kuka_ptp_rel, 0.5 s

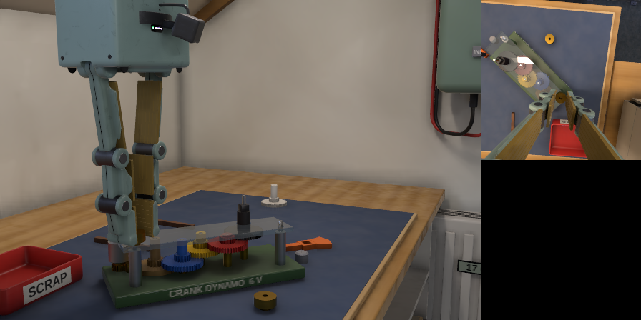R joints 2 52 84 0 44 1, 928 -28 103, 0 0 -100, 5 100 0, 23. Torso joints 153. Camera 570 426 259, 44 -88 -16, -89 -45 0

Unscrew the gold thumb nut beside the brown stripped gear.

PTP_REL {A1 0.04, A2 -0.10, A3 0.23, A4 0.18, A5 -0.34, A6 -43.13}
GRIP(14.4)
